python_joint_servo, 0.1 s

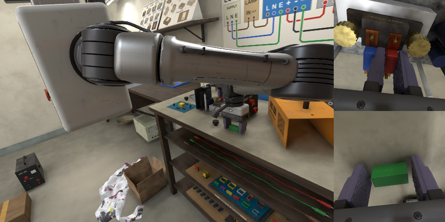R joints 73 40 -99 104 72 -74 63, 481 -180 18, 0 0 -100, -6 100 0, 58. L joints 74 5 -81 59 72 -88 57, 620 -8 83, 0 0 -100, -6 100 0, 16. Torso joints 323. Base. Camera -65 -604 395, 46 81 -37, 83 -54 -16
right.servo_j([1.282, 0.704, -1.732, 1.809, 1.265, -1.289, 1.102])
right.gripper.move(0.058)
left.servo_j([1.283, 0.085, -1.420, 1.030, 1.263, -1.528, 0.990])
left.gripper.move(0.016)
torso.move(0.323)
base.move(0.000, 0.000, 0.000)

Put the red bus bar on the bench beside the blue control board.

left.servo_j([1.284, 0.087, -1.420, 1.031, 1.262, -1.528, 0.990])
left.gripper.move(0.000)
